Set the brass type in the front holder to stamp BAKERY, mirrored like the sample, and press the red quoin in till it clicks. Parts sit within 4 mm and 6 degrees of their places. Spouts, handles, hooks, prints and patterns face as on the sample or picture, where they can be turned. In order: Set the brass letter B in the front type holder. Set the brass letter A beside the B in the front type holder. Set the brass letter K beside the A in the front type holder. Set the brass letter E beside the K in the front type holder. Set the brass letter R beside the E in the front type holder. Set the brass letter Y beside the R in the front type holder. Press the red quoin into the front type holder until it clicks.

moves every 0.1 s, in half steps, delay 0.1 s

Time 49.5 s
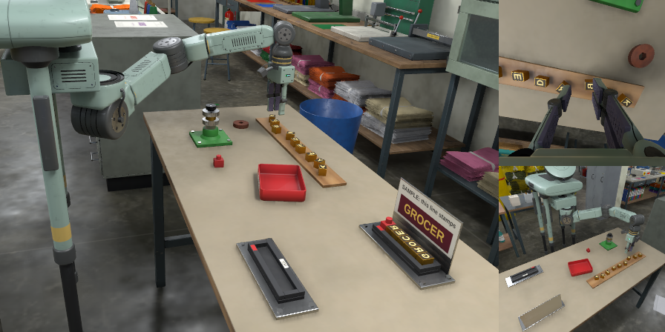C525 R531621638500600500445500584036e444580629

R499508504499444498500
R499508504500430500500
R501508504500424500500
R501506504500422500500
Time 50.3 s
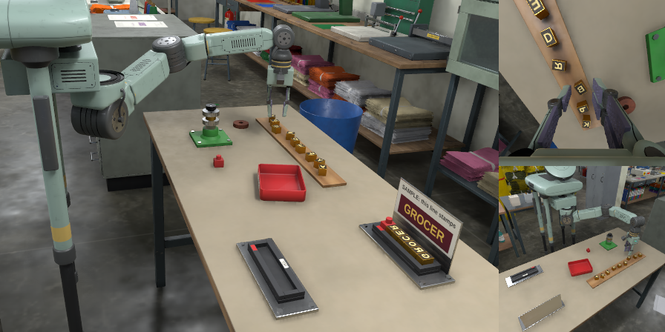C525 R531624640500600500400500498036e443579629

R501508504500420500500
R501508504500420500500
R500508506500420500500
R499506504500422500500
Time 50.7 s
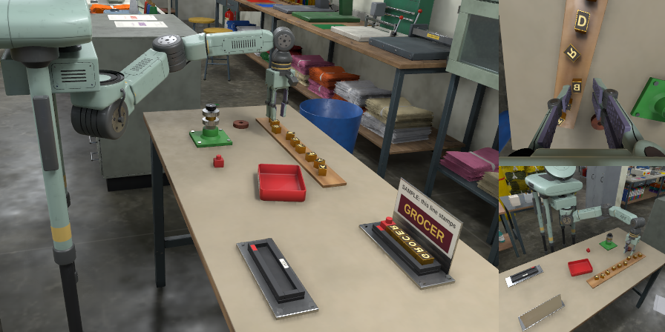C525 R531626641500600500423500436036e443578629

R499506504500420500500
R501508504500420500500
R502508506500422500500
R500508506500420500500
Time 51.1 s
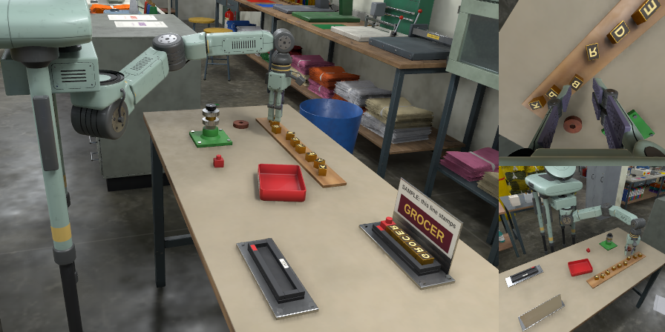C525 R531628643500600500472500404036e443577629

R499506504500420500500
R501506504500424500500
R501508504500432500500
R501508504500444500500
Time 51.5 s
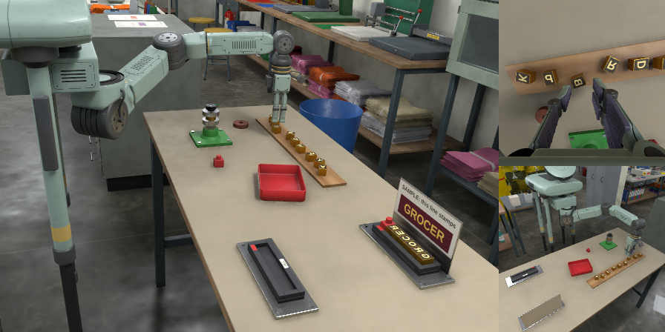C525 R531629644500600500528500404036e443576628

R499508504500456500500
R499508504500470500500
R501508502500484500500
R501508502500494500500
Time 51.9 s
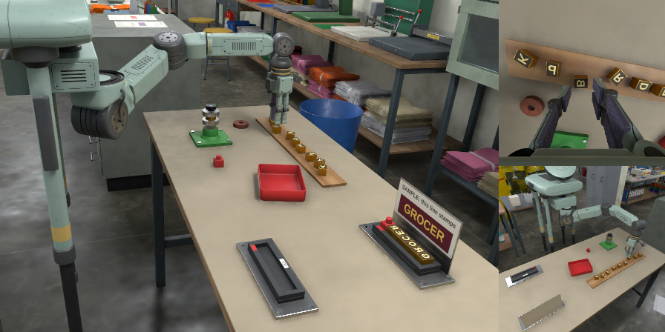C525 R531631644500600500551500414036e443576628

hold
hold
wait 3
R499504498
R497510497
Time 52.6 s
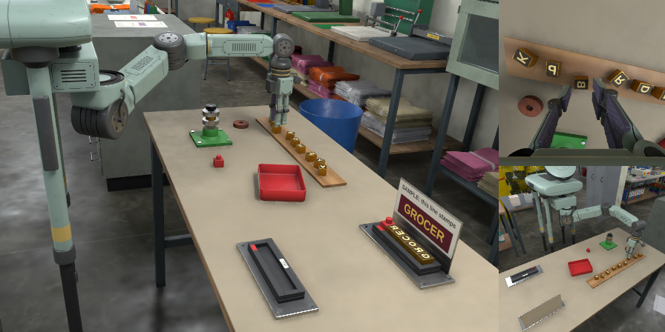C525 R531632645500600500551500414037e443576628

R495514497
R495514497
R498516499
R500516500
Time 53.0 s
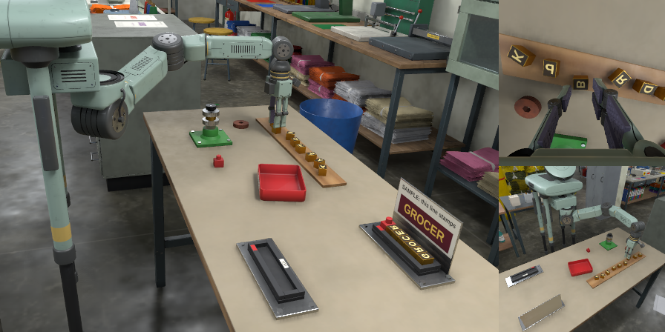C525 R530635644500600500551500414037e442577629

R502514501
R505510503
R505506503
hold
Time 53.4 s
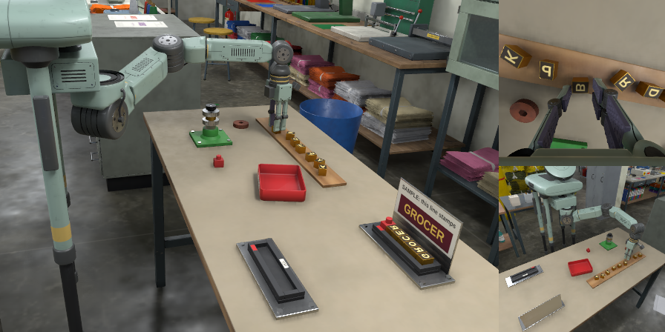C525 R531637644500600500551500414037e442578629

hold
hold
R500500500500502500482
hold
R500500500500500500500
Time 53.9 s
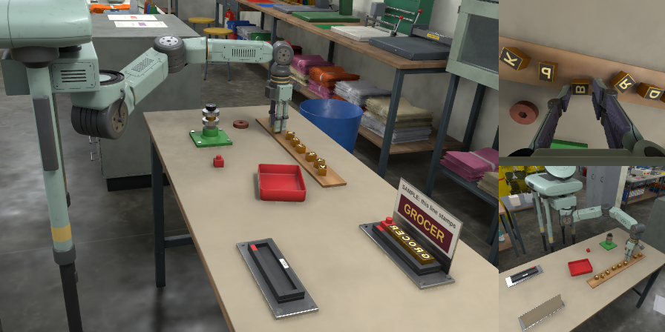C525 R531638644500600500550500414035e442579629

hold
hold
hold
R500494500
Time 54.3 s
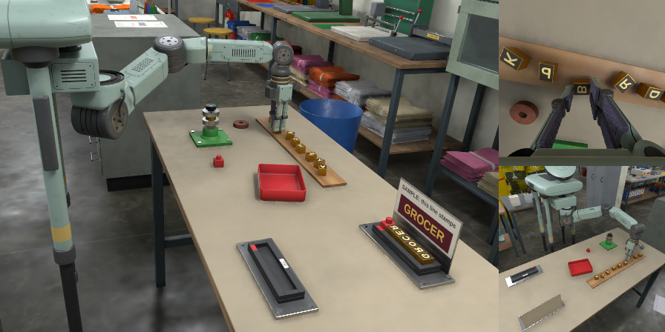C525 R531638644500600500551500414028e442579629

R500486500
R500474500
R500462500
R500454500
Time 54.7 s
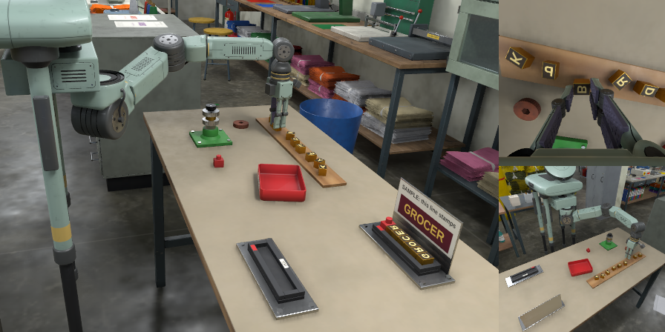C525 R531634644500600500551500414028e442577629

R499454498
R499458498
R500468500
R500482500
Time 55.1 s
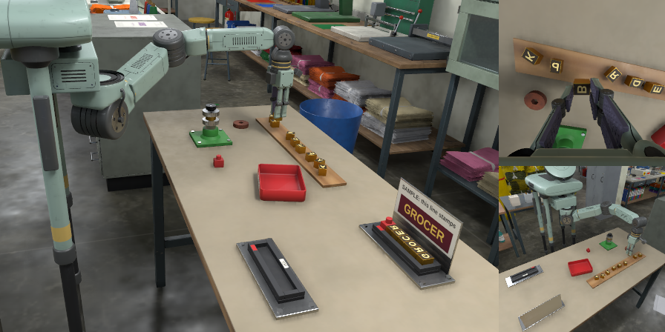C525 R531624644500600500551500414028e443573627

hold
R500498500
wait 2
B503498500
B513490500
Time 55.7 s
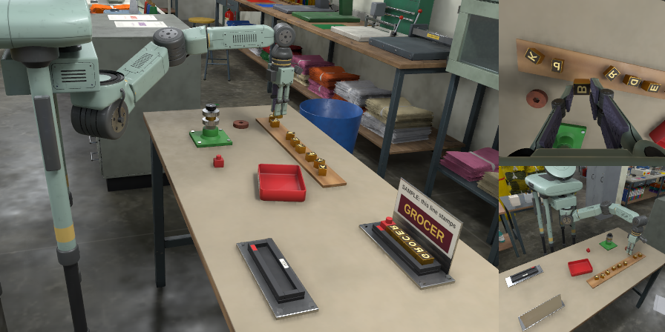C525 R531623644500600500551500414028e443572627

B527481500
B537475500
B539473500
B531478500
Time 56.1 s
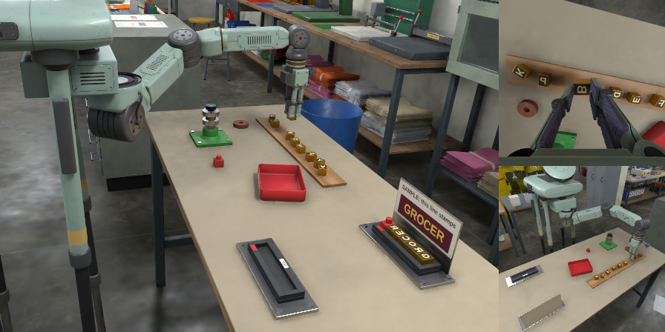C525 R546623640500600500550500414028e455572624

B519486500
hold
hold
hold
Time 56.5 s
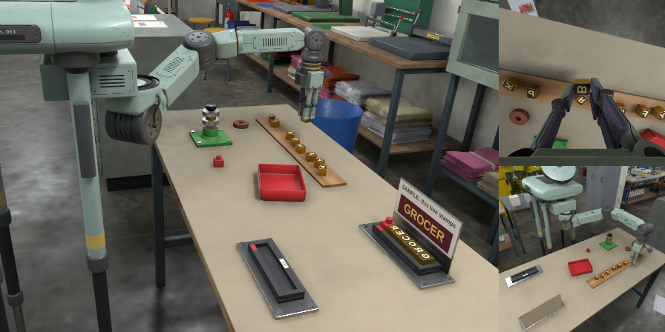C525 R554623638499600500551500414028e466572620

hold
hold
hold
hold
R499500488500504500500
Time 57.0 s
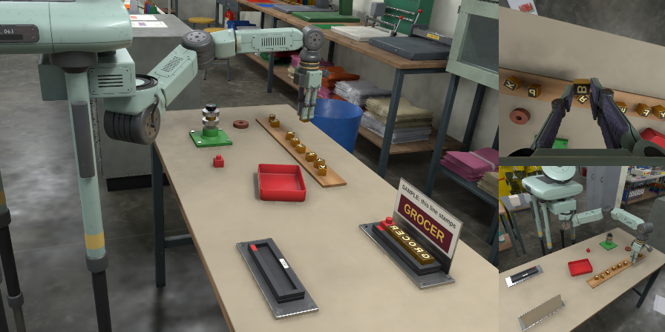C525 R553623638500600500551500414028e465572621

R494500473500510500500
R491498453500522500500
R489498434500536500500
R486500415500554500500
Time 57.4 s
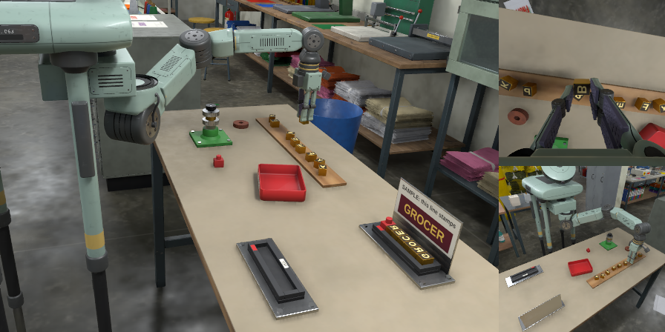C525 R552623632500600500543500410028e463572621

R482500395498570501500
R481500389498576501500
R481500383498580501500
R479500385498578501500
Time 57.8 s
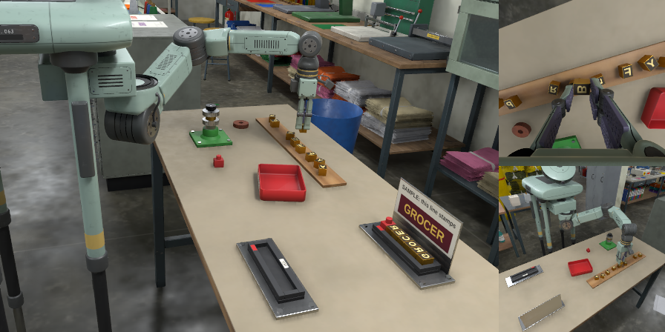C525 R548624608500600501489501401028e459570622

R478500381498578501500
R481502385501576502500
R481502385501578502500
R481500385498578501500
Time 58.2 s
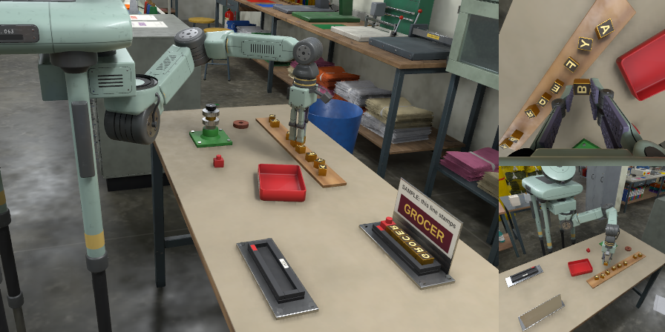C525 R544624582500600501435501424028e464571621

R479500385498576501500
R480500381498580501500
R481500383498578501500
R481502385498578501500
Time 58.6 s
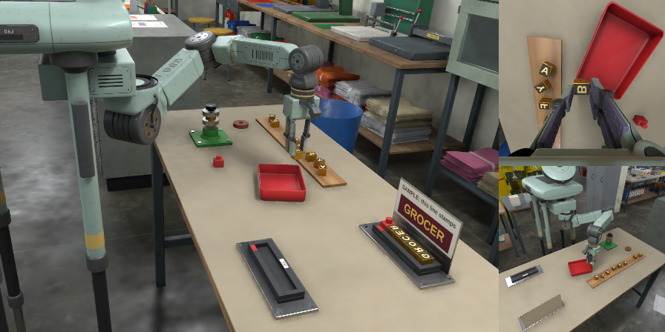C525 R540624560500600501406500466028e471573618

R481502385500576500500
R481500383500578500500
R479500383498578501500
R479500385498578501500
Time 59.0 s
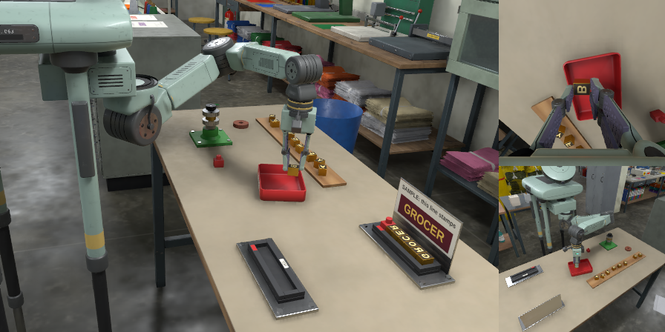C525 R536625535500600501403500525028e486575609

R481500385498578501500
R480500381500578500500
R479502383500578500500
R479502383498578501500
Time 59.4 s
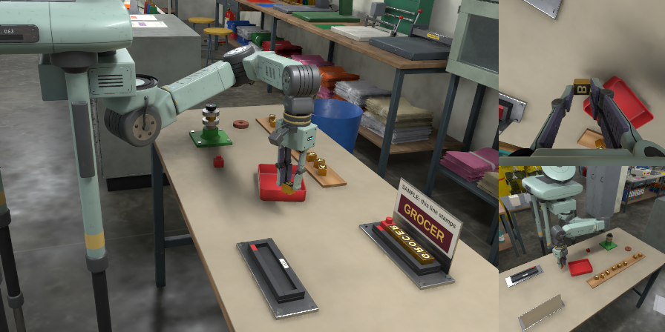C525 R532625510500600501433500574028e501577593

R481500383498578501500
R481500383498578501500
R479500385498578499500
R479502383498578499500
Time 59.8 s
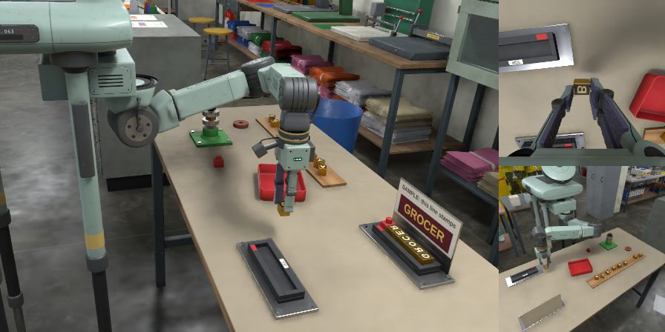C525 R527625481499600500493500600028e516580566

R481502383500578500500
R481500385500578500500
R481500385498578499500
R481500391498576499500
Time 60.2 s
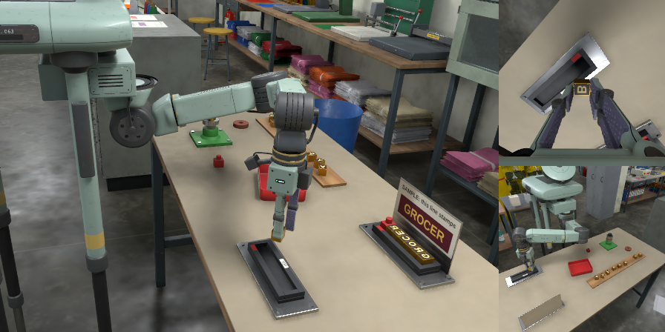C525 R523626458499600501544499590028e519581547

R482500395498578499500
R484502409499568498500
R489504424499556498500
R493504446498542501500
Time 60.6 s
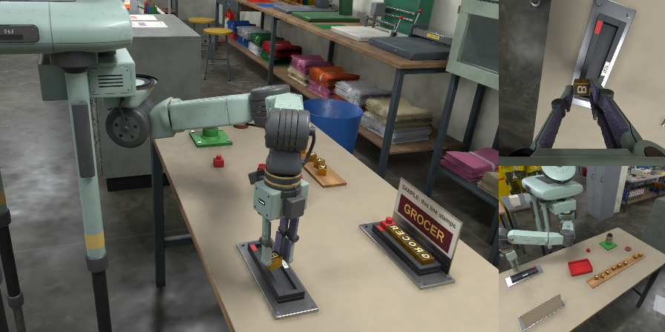C525 R519626436500600501585500553028e518583524

R495506462498530501500
R499508482498516499500
R500508494
R502506501500500500500
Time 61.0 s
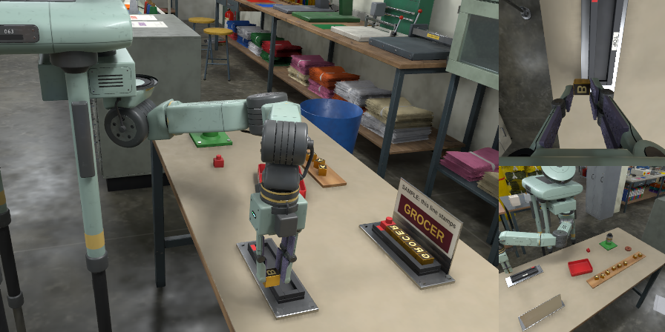C525 R517628427500600500595500531028e516585516

R501502502
hold
hold
hold
R509502508
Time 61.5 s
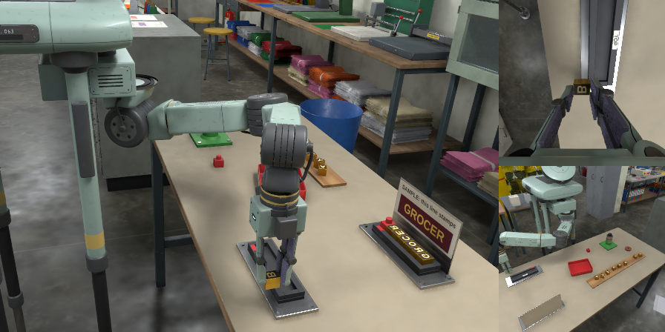C525 R517629427500600500595500531028e516585516

R518504513
R529508521
R534512524
R531512522
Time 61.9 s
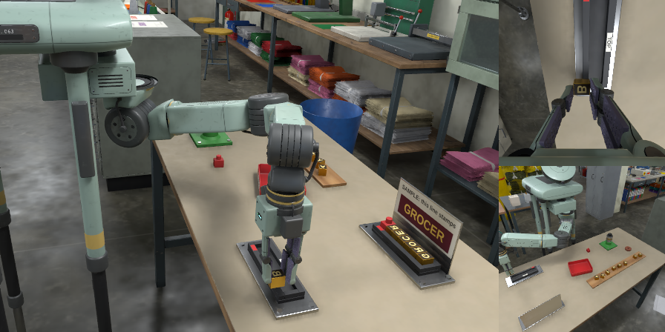C525 R521630430500600500595500531028e517586518

R521508517500498500500
R511508509
R502510501
R502510499
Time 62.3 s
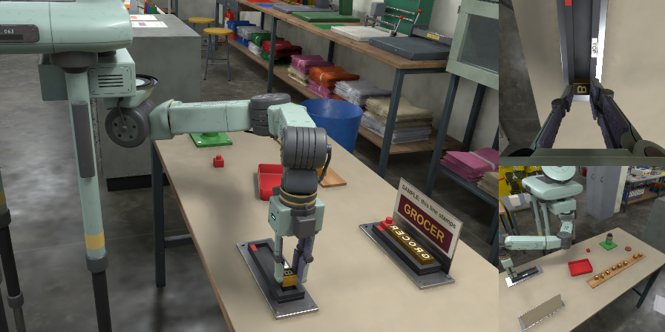C525 R526632433500600500595500532028e518588522

R502510499
R500510500
R501510498
R501508498
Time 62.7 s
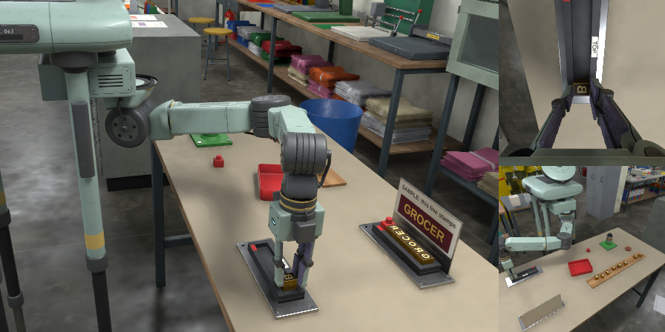C525 R526635433500600500595500532028e518589522

R499506498
R499504498
hold
hold
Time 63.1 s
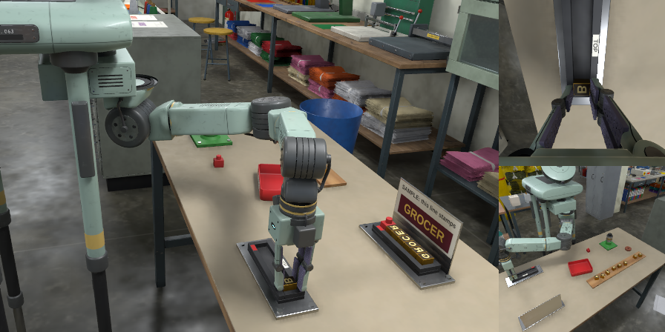C525 R526636433500600500595500532028e518589522

hold
R500500500500500500510
R500500500500500500504
R500494500
R500482500500496500500
R503470512500490500500
R508464535500482500500
